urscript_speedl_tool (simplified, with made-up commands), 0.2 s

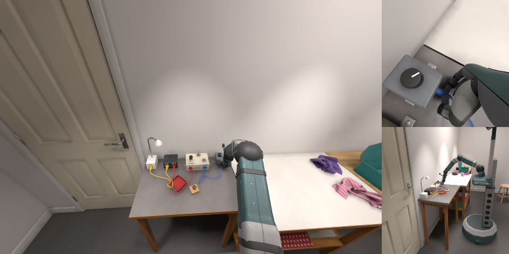R 231 806 683, -57 78 28, 81 59 2, 0, tips 15 37 105, 19 57 107, 7 44 63. Base. Camera 827, 0 54 84, 100 0 0

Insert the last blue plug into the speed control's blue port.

speedl(in_tool([0.000, 0.001, 0.003, 0.00, 0.00, 0.00]), a=5)
rq_move(255)
set_thumb([0.000, 0.000, 0.000])
set_index([0.000, 0.000, 0.000])
set_middle([0.000, 0.000, 0.000])
set_base([0.000, 0.000, 0.00])
